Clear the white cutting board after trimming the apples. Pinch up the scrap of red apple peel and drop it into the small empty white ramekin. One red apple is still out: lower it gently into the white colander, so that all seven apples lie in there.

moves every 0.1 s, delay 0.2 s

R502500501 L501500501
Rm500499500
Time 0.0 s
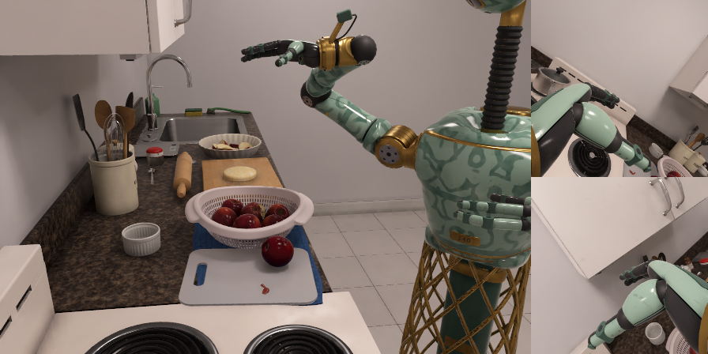C520 R498520465424519437435491575081t513490603i518589604m503590605e530545517 L574561388435509576576512564081t513510603i518411604m503411605e669547388

Ri498500500m500484499
Ri496500500m500463488
Ri496500500m501453468
Ri497500500m502464463
Rm501484473
Rm501496488
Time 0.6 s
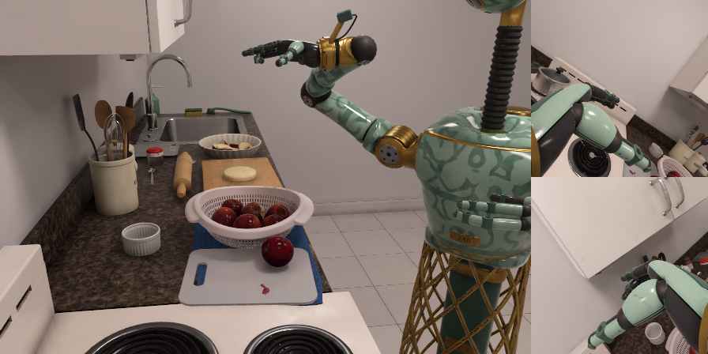C520 R498520465424519437435491575065t513490603i514589604m504545585e530545517 L574561388435509576576512564081t513510603i518411604m503411605e669547388

Rm500499494
Rt500501500m500500496
R501502500501499500500t500508501i500492501m500500497
R501505499503497500500t500511498i500489497
R500512497507495499500t500514492i500487491e495509500
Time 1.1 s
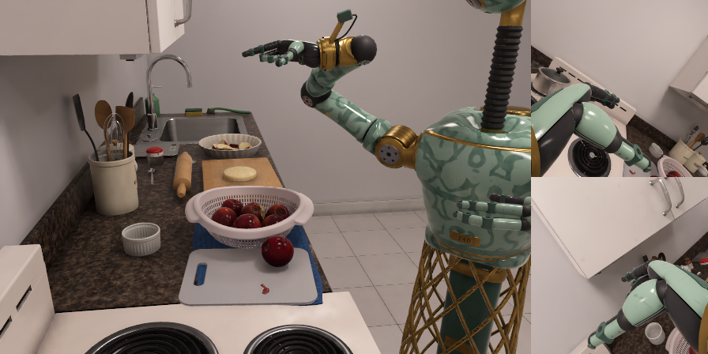C520 R498520465425519437435491575059t513490603i513588604m505537563e530545517 L574561388435509576576512564081t513510603i518411604m503411605e669547388

R500518495511492498500t500513487i500488487e493514501 L502500501
R500522493514490497500t500510489i500490490e493517502
R499523493515489497500t500510493i500490495e494517502
R499523493515489497500t501509497i501490498e495516503
R500523493515488497500t501511499i501489500
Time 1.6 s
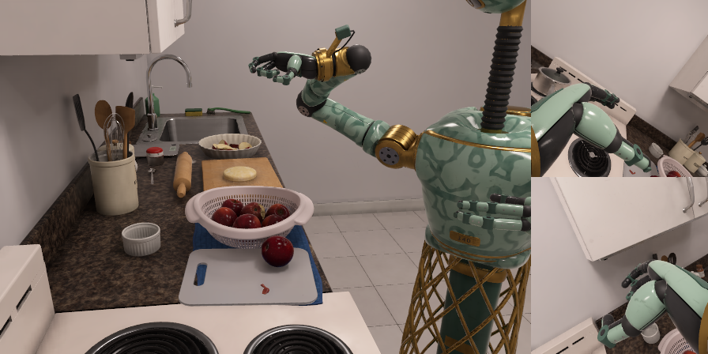C520 R498529462434533432425480563029t513510592i513567592m505537563e528550518 L574561388435509576576512564081t513510603i518411604m503411605e669547388

R500523493515488497500t501509500i501495500
R500522493515489497500t500505500i500498500
R500523492515489497500t500498499i501497498m500500499
R500524492515488497500t500496500i500498500m501500500
R500525492515488497500t500501500m500500501
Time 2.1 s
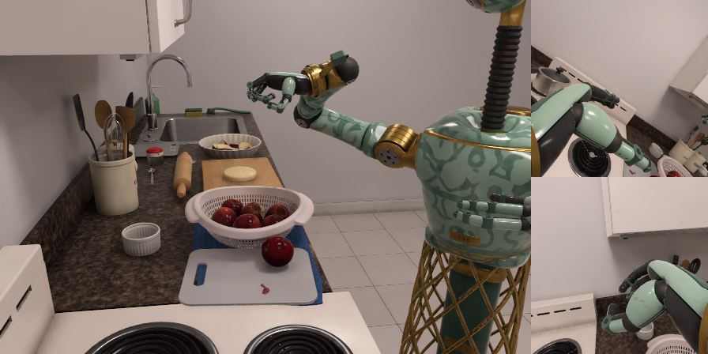C520 R497542458451556433413470538012t514522591i514557592m505537562e526558521 L574561388435509576576512564081t513510603i518411604m503411605e669547388

R500525492515489497500m500500501
R500526492515488497500t500502500i500498500
R500527491515488498500t500506498i501493497m500500498
R501529491514488498500t500501500i500499500m500500499
R501530492514488497500i500502500
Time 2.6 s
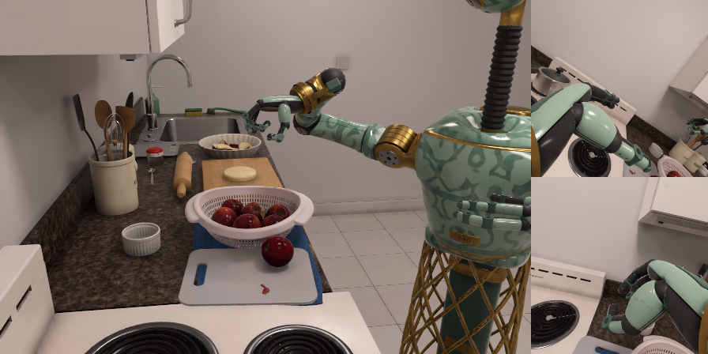C520 R497557453469576443406468508011t514522591i515555591m505537563e526563523 L574561388435509576576512564081t513510603i518411604m503411605e669547388

R501531492515488497500m500500501
R501533491514488498500
R501535491514487498500i500501501
R501537491514487498500
R502539491513487498500
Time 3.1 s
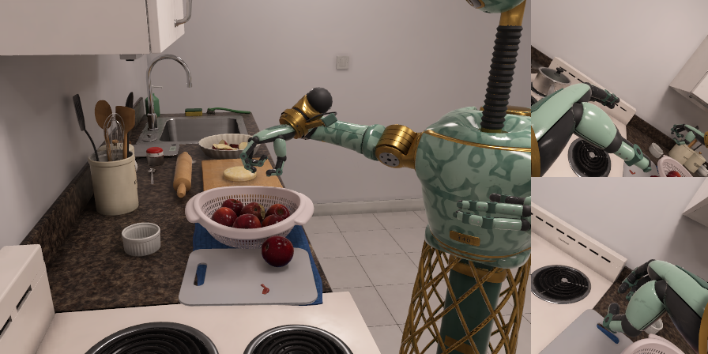C520 R497575448484590460406474478010t514523591i515555591m505537562e526566523 L574561388435509576576512564081t513510603i518411604m503411605e669547388

R502541491513487498500
R503544491513486497500
R503547491513486497500
R503547491512486498500
R503546492511487498500
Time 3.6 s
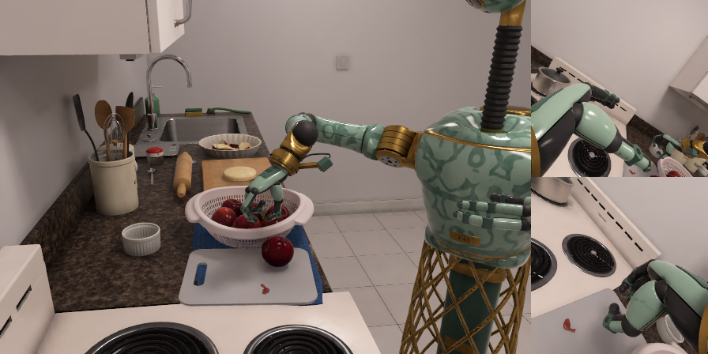C520 R498599444496598482414487450010t514523591i515556592m505537562e524566520 L574561388435509576576512564081t513510603i518411604m503411605e669547388

R503538494509489498500
R503525496507493499500
R503513498504496500500
R502504499
hold
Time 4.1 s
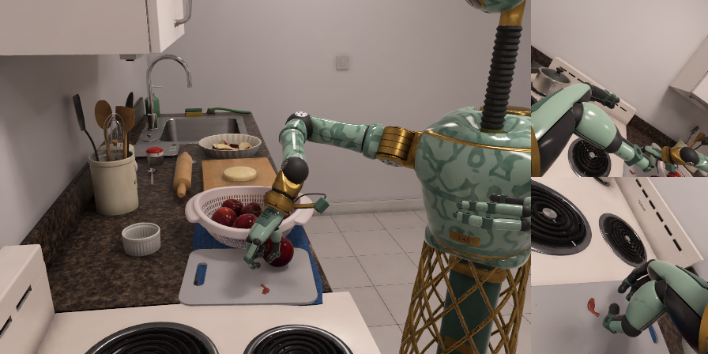C520 R498619441500600500426500433010t514523591i515556592m505537562e521564512 L574561388435509576576512564081t513510603i518411604m503411605e669547388

hold
hold
R501500501
R501501501
R501506503500499500500
R500511505
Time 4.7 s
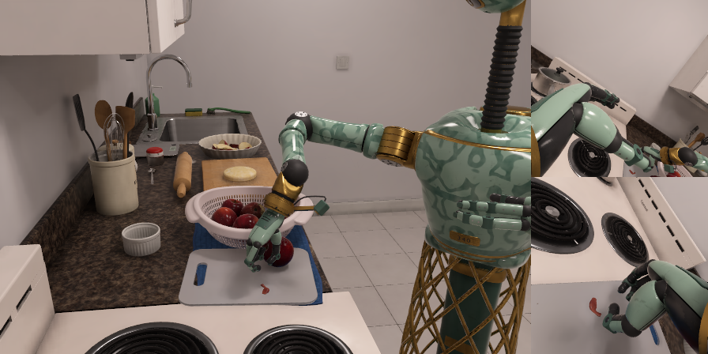C520 R498619441500600500426500432010t514523591i515556592m505537562e521564512 L574561388435509576576512564081t513510603i518411604m503411605e669547388

R499519507500498500500
R499524507500497500500
R499522505
R500518503
R501512501
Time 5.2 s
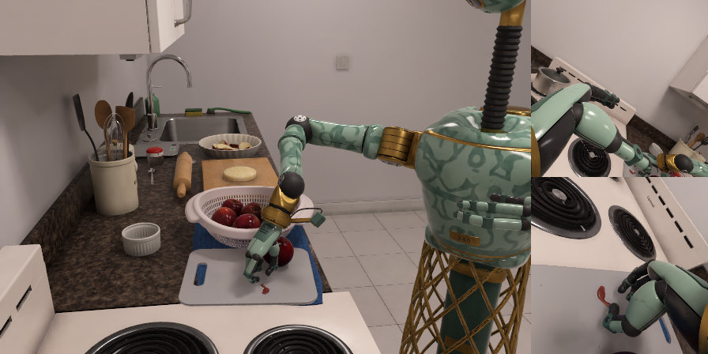C520 R497629443500600500429500430010t514523591i515556592m505537562e521567513 L574561388435509576576512564081t513510603i518411604m503411605e669547388

R502506500
R502503501
R502502501500500500500
Rt501500500
Ri499500501
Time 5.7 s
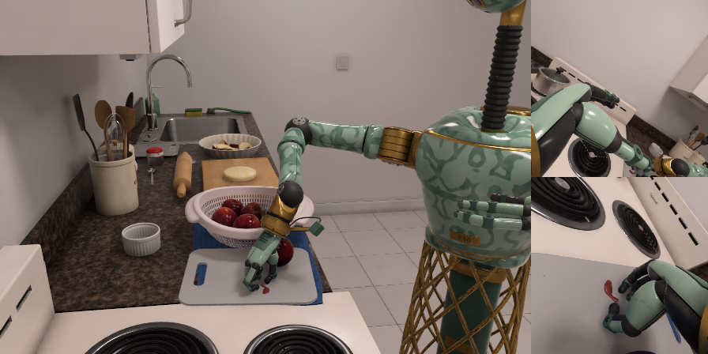C520 R497633443500600500429500430010t514524590i515555591m505537562e521567512 L574561389435509576576512564081t513510603i518411604m503411605e669547388

hold
Rt500505500i500496501
hold
R501501501i500496500
Ri500496501
Ri500496501
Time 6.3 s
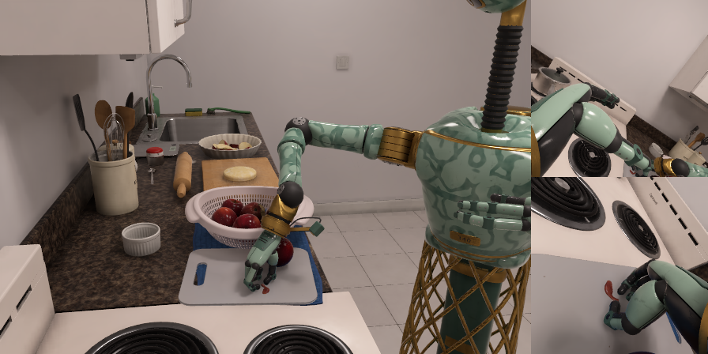C520 R497633443500600500429500430004t514527590i515552591m505537562e521567512 L574561388435509576576512564081t513510603i518411604m503411605e669547388

Rt500501500i500496501
Rt500502501i500496501
Rt500503501i500496501
Rt500504500i500496500
Rt500504500i500496500
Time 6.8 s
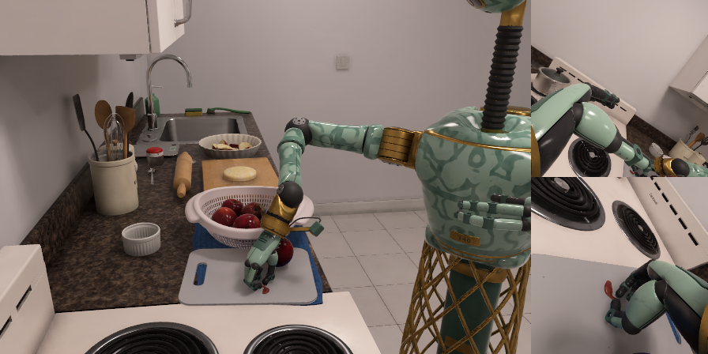C520 R497633443500600500429500430000t514530591i516546591m505537562e521567511 L574561388435509576576512564081t513510603i518411604m503411605e669547388

Rt500500499i500499500
Rt501501499i501498499m500500498
Rm500500497
Rt500503499i500498499
Rm500500497
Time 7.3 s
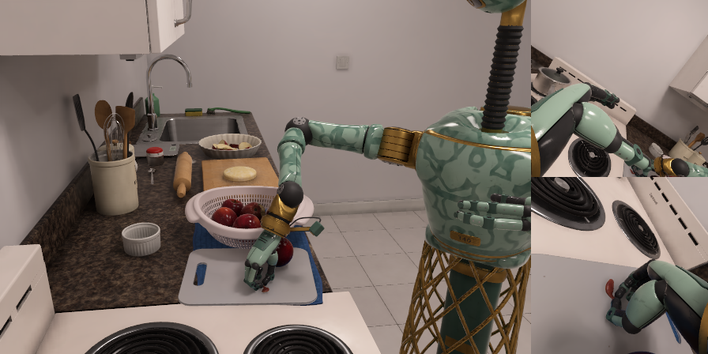C520 R497633443500600500429500430000t515531590i516544591m505537561e521567511 L574561388435509576576512564081t513510603i518411604m503411605e669547388

hold
hold
R501500501
hold
R501498501
R501495501
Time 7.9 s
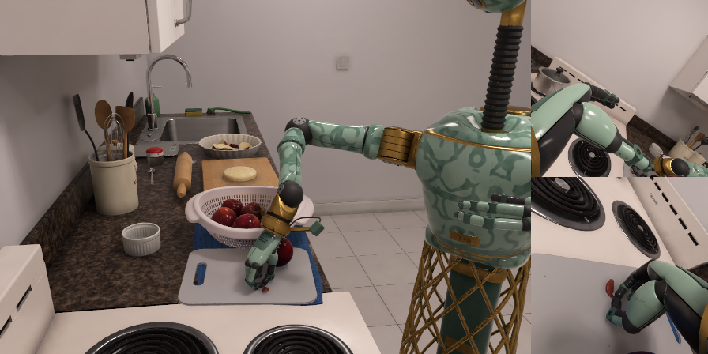C520 R497632443500600500429500430000t514531590i516544591m505537558e521567511 L574561388435509576576512564081t513510603i518411604m503411605e669547388

R501490501
R500485502
R498480503
R497477504
R497481503
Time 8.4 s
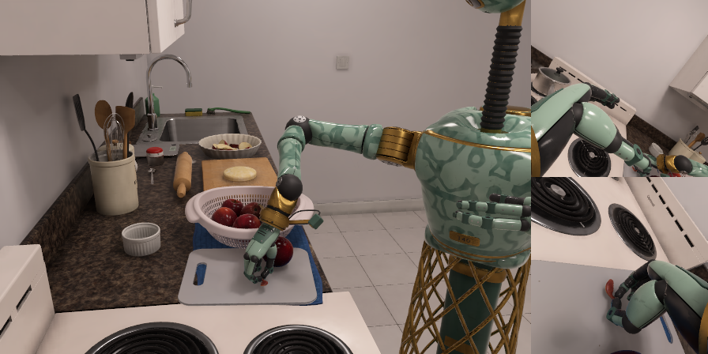C520 R497628444500600500429500430000t514531590i516545592m505537558e521567513 L574561388435509576576512564081t513510603i518411604m503411605e669547388

R498488502
hold
hold
R502500501
hold
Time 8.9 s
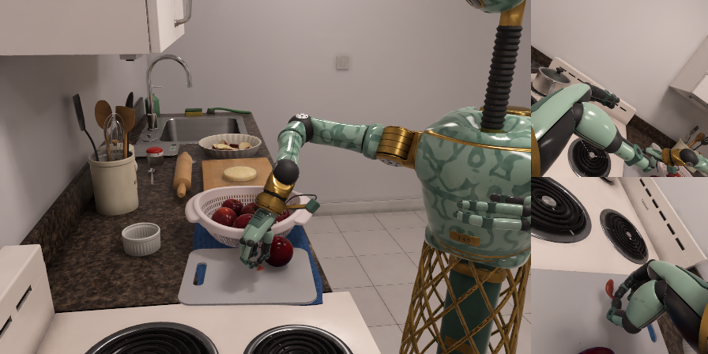C520 R495621445500600500429500430000t514531590i516545592m505537558e522566516 L574561388435509576576512564081t513510603i518411604m503411605e669547388

R500499501
R494498504500502501500
R485496507499505503500
R472494513499508505500
R461492517498511506500
R455491520498513507500
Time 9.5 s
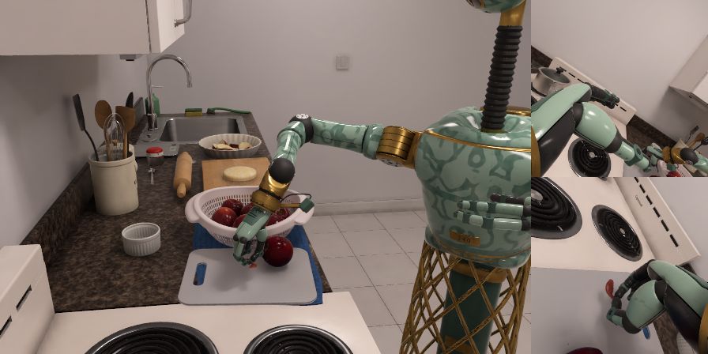C520 R490620447498600499425498434000t514531590i516545592m505537558e522567516 L574561388435509576576512564081t513510603i518411604m503411605e669547388

R453491522498513508500
R453492524498514508500
R454494525498515509500
R455495527498516510500
R457496529498516511500
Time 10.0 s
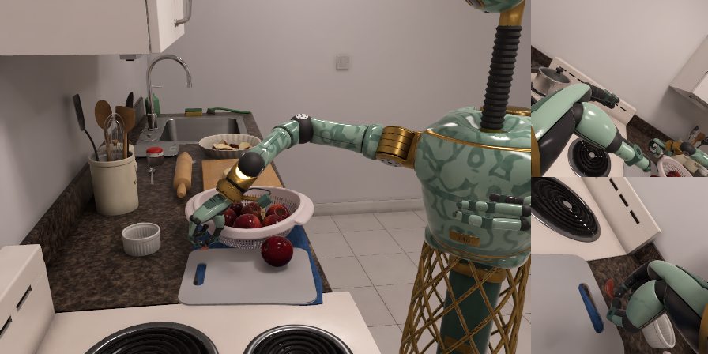C520 R464616458485599497412485454000t514531590i516545592m505537558e522567516 L574561388435509576576512564081t513510603i518411604m503411605e669547388

R460497529497516511500e495503488
R463499530497516511500
R465501531497516511500
R468501531498515511500
R472502529498515511500 L502500500
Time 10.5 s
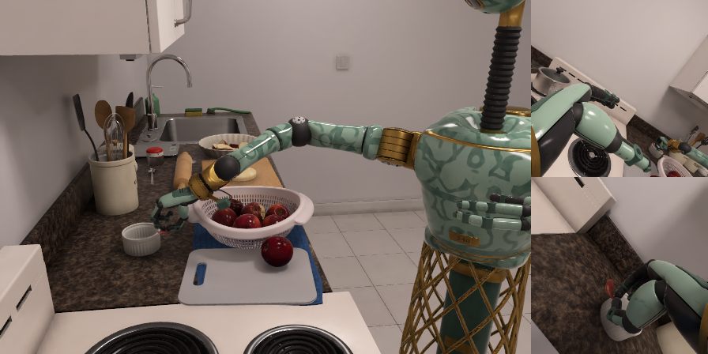C520 R440615474467594499407467482000t514531590i516545592m505537558e521567512 L574561388435509576576512564081t513510603i518411604m503411605e669547388

R476502526498513510500
R483502519498510508500
R491501512499507505500
R498500506
R502499503500501501500
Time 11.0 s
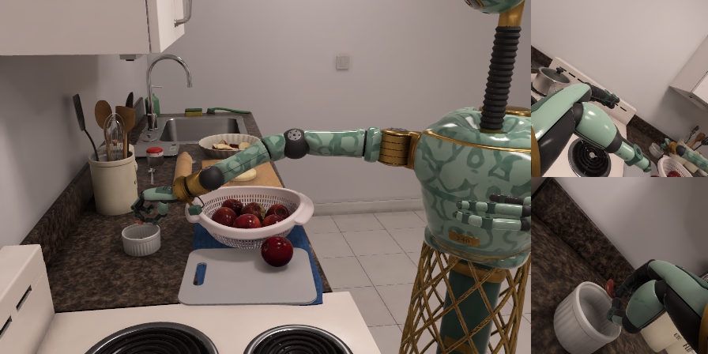C520 R425616487453588505412452505000t514531590i516545592m505537558e518572501 L574561388435509576576512564081t513510603i518411604m503411605e669547388

hold
hold
hold
Rt501501499m500500499
Rt500501500i500499500
R504498500t500499500i500501500m500500501
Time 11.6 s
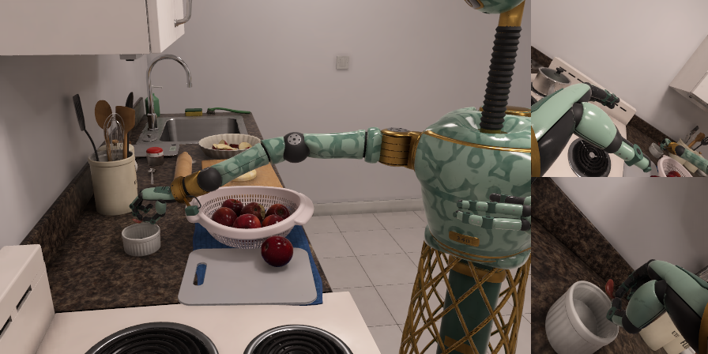C520 R425616488452587506413451507000t514531590i516545592m505537558e518573499 L574561388435509576576512564081t513510603i518411604m503411605e669547388

Rt500498500i500502500m500500501
R504498500t500497500i500503500
Rt500492500i499509500m500500501
Rt500493501i499509500m500500502
Rt500495500i499507500m500500503
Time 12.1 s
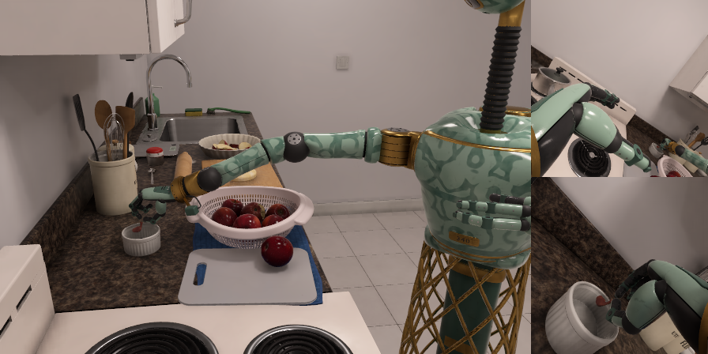C520 R425616488452587506413451507000t514530591i516546592m506537558e518573499 L574561388435509576576512564081t513510603i518411604m503411605e669547388

Rm500500503
hold
hold
hold
R505491500501499499500t499492500i499508500
